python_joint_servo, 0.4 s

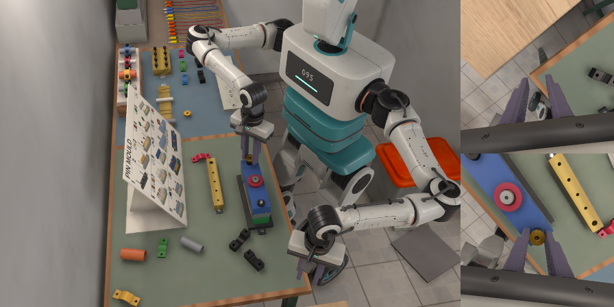R joints 100 13 -93 106 -80 86 -108, 361 7 125, 0 0 -100, 34 -94 0, 28. L joints 82 67 -79 91 87 -94 -121, 471 414 88, 0 0 -100, 57 -82 0, 31. Torso joints 370. Base. Camera 933 717 1110, -39 -56 -73, -82 57 0
right.servo_j([1.752, 0.234, -1.628, 1.845, -1.404, 1.506, -1.885])
right.gripper.move(0.028)
left.servo_j([1.429, 1.164, -1.378, 1.590, 1.518, -1.633, -2.114])
left.gripper.move(0.031)
torso.move(0.370)
base.move(0.000, 0.000, 0.000)

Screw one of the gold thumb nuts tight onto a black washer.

right.servo_j([1.799, 0.225, -1.674, 1.841, -1.371, 1.462, -1.015])
right.gripper.move(0.000)
left.servo_j([1.430, 1.164, -1.378, 1.588, 1.518, -1.633, -2.115])
